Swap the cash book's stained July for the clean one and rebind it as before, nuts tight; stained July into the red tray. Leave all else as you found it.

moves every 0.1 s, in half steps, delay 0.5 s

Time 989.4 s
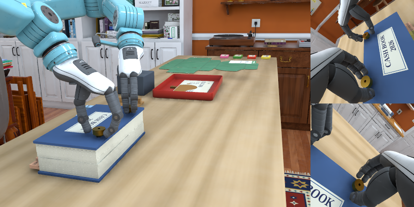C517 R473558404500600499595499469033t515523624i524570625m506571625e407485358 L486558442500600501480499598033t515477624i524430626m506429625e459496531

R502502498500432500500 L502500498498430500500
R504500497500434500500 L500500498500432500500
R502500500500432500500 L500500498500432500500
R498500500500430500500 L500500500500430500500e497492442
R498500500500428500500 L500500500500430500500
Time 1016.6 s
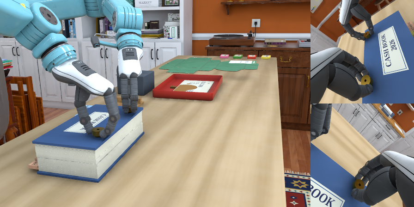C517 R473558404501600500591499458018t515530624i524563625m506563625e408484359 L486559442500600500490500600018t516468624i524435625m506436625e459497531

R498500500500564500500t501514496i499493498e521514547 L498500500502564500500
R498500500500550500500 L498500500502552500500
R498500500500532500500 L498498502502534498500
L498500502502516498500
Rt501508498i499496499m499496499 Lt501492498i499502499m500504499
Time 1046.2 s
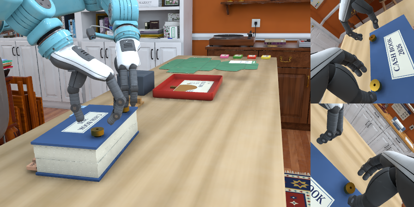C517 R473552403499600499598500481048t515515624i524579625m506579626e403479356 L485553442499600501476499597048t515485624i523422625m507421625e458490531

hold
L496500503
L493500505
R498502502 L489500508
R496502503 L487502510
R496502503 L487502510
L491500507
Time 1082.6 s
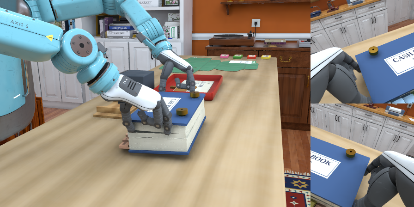C517 R498563417513589544594502467041t508510624i512589625m506544572e405498373 L518562480486590458404498527044t508493624i512412625m506456573e468493566

B500510500
B500511500
B500511499
B500511499
B500511500
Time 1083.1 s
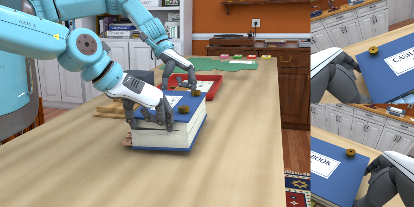C517 R499563422513589544594502467041t508510624i512589625m506544572e406498378 L519563484486590458404498528043t508493624i512412625m506456573e469493571

B500510500
B500510500
B500511499
B501511499
B501510500
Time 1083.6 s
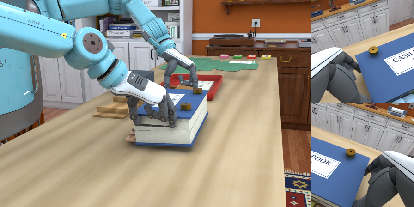C517 R501563427513589544594502467041t508510624i512589625m506544572e408498383 L521563490486590458404498528043t508493624i512412625m506456573e471493577

B500510500
B500510499
B500510499
B500510500
B500509500
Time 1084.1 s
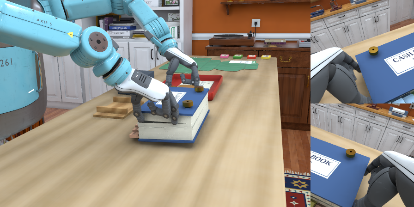C517 R503563433513589544594502467041t508510624i512589625m506544572e410498389 L523563495486590458404498528043t508493624i512412625m506456573e473493582

B500508500
B500508500
B500508500
B500508499
B500508499
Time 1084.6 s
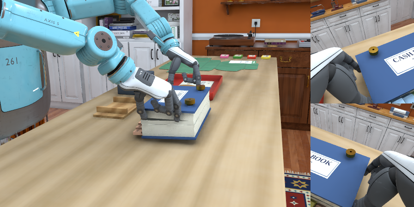C517 R505563438513589544594502467041t508510624i512589625m506544572e411498394 L525563500485590458404498528043t508493624i512412625m506456573e475493587

B500507500
B500506500
B500505500
B500505500
B500505500
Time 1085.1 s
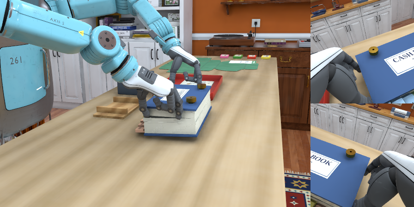C517 R506563442514589544594502466041t508510624i512589625m506544572e412498398 L526563504485590458404498528043t508493624i512412625m506456573e477493591

B500504500
B500503500
B500503499
hold
B500502500
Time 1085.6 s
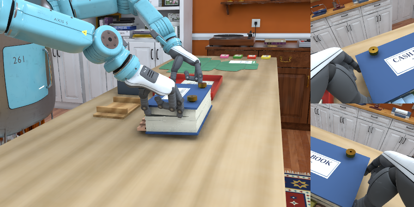C517 R507563445514589544594502466041t508510624i512589625m506544572e413498402 L527563507485590458404498528043t508493624i512412625m506456573e478493594

hold
B500501500
B500507500
B500516499
B501519499
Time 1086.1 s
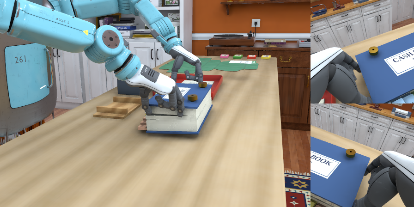C517 R507563446514589544594502466041t508510624i512589625m506544572e414498403 L528563508485589458404498528043t508493624i512412625m506456573e479493596

L492484485 B501512500
hold
hold
hold
hold
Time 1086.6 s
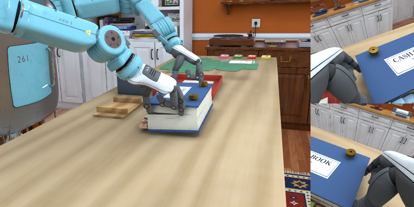C517 R508563450514589544594502466041t508510624i512589625m506544572e415498406 L529563512485590458404498529043t508493624i512412625m506456573e480493599

hold
hold
hold
hold
R506486523 L491486481
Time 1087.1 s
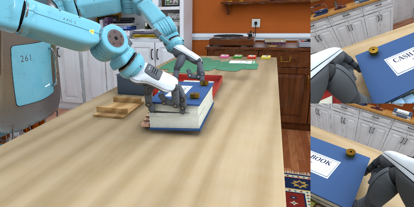C517 R509563452514589544594502466041t508510624i512589625m506544572e416498409 L530563514485590458404498529044t508493624i512412625m506456573e481493602

R506488525505494495500 L493486483496506499500
R508492525 L494490485
R508494527505496493500 L494492485
R506496525 L493494483
R504494524 L491496481496506499500
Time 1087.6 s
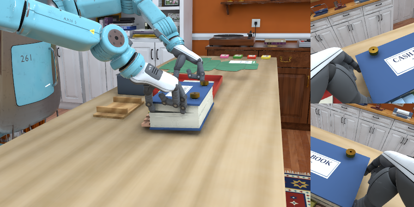C517 R509563452514589544594502466041t508510624i512589625m506544572e416498409 L530563514485590458404498529044t508493624i512412625m506456573e481493602

R504496524 L489498481
R504496524 L489498481
R504494524 L489494481
R503496522 L489494479
hold
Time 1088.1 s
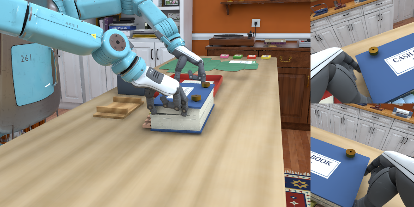C517 R510565453515588545594502465041t508510624i512588625m506544572e417500410 L531564515485590458404498529044t508493624i512412625m506456573e481494602

hold
R505496517 L491494483
R504496512 L494494489
R503496506 L499494494
R502494498 L502494500t503499500i502503500
R501494494t505500500i503498501 L503494504t503499500i502502500
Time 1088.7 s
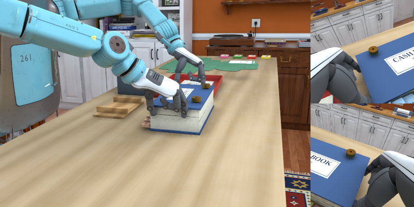C517 R510566453515588545594502466042t509509624i512588625m506544572e417500410 L531565515485590459404498529044t508493624i512412625m506456573e481495601

R499494492t504498500i502501500m500500501 L503494508t502500500i502499500m500500501
R498492490t503497500i501503500m500500502 L506492511t502502500i502497500m500500502
R496488488t501496500 L506488511t503503500
R496476486 L504476512t503502500
R496462486t500502500i500497500 L504462512t502498500i500502500
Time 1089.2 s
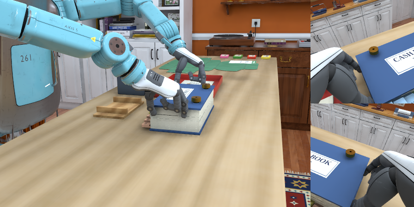C517 R510566452515587546594501467042t511508624i513587625m506544572e417501409 L531565515485589458405498530043t510493624i513414625m506456573e481495602

R497444490t500502500i500498500m500500499e487470496 L503444510t501498500i500502500m500500499e492468513
R495432495i500498500m499500500e487466496 L501432508i500502500m500500499
R487428496i500498500m500500499e476464491 L492428511t500499500i500502500
R473430498e472468488 L479432519i500501500m500500501
R451440499t500501500i500499500m500500501e457470480 L460440530m500500501
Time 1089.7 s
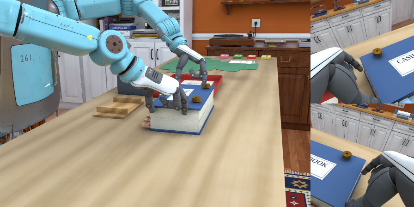C517 R510563450515587546595500468046t515505624i515589625m506544574e415500408 L532562518485589457405499531046t514495624i515412625m506457574e480494605

R432450502i500501500m500500501 L443450539
R422458504i500501500 L434456544
R422460504 L436460544
R436468504500498502500 L447468536
R454476503 L461478524
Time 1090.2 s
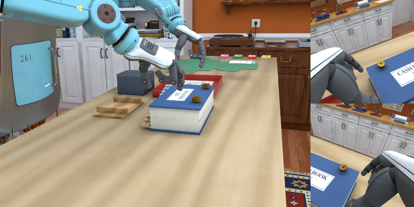C517 R508547448516587546595500468043t515507624i515586625m506544574e409491406 L532547521485589457405499531042t515493624i515414625m506456574e477486610

R476488502 L482488513
L495496505
hold
hold
hold
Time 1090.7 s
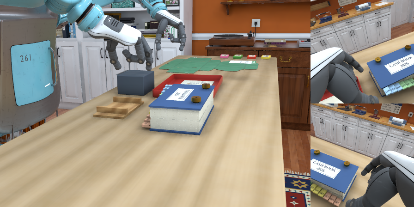C517 R488534448516587546595500468042t515507624i515586625m506544574e392488399 L515533532485589457405499531042t515493624i515415625m506456574e467482626

hold
hold
hold
hold
hold
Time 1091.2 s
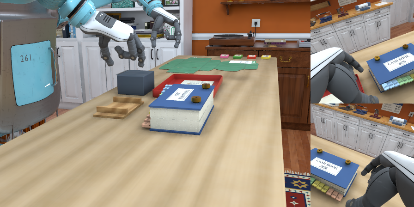C517 R485533449515587546595501468042t515507624i515586625m506544574e390488398 L513532534485589457405499531042t515493624i515415625m506456574e465483628

hold
hold
hold
hold
hold
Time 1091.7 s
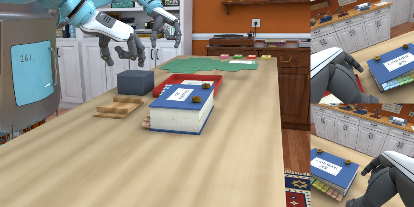C517 R485533449515587546595501468042t515507624i515586625m506544574e390488398 L513532534485589457405499531042t515493624i515415625m506456574e465483628

hold
hold
hold
hold
hold
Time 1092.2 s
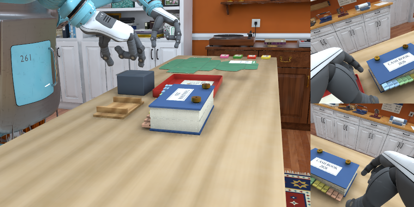C517 R485533449515587546595501468042t515507624i515586625m506544574e390488398 L513532534485589457405499531042t515493624i515415625m506456574e465483628

done
